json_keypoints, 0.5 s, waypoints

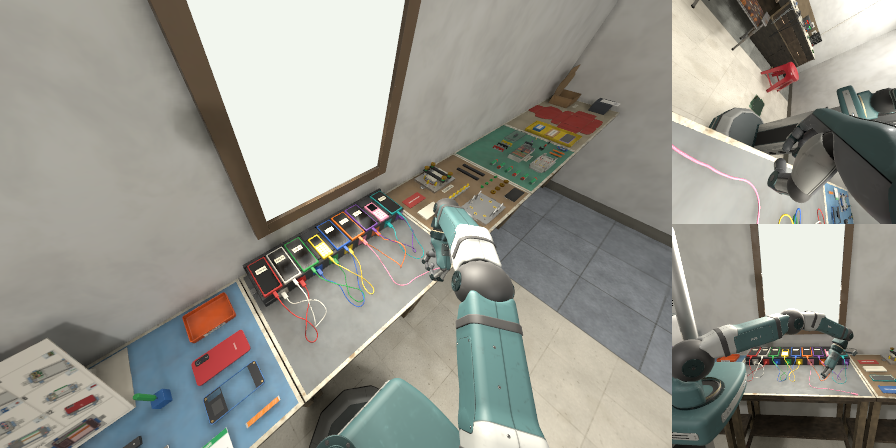R 479 335 96, -35 14 -93, -44 -90 3, 7, tips 18 31 106, 18 62 108, 6 43 74. Base. Head 52 50. Camera -15 234 825, 40 51 -77, 79 -62 0
{"arm": {"points": [520.7, 317.7, 207.1, 485.0, 346.9, 95.5, 473.3, 323.1, 96.2], "thumb": [17.6, 31.3, 106.3], "index": [17.9, 62.5, 107.7], "middle": [6.2, 43.3, 73.9]}, "base": [0.0, 0.0, 0.000], "head": [0.908, 0.873]}

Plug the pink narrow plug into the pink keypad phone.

{"arm": {"points": [522.1, 317.6, 206.4, 486.2, 346.8, 94.9, 474.4, 323.0, 95.6], "thumb": [17.7, 31.3, 106.5], "index": [17.9, 62.6, 107.4], "middle": [6.1, 43.4, 73.8]}, "base": [93.1, 0.0, -0.002]}
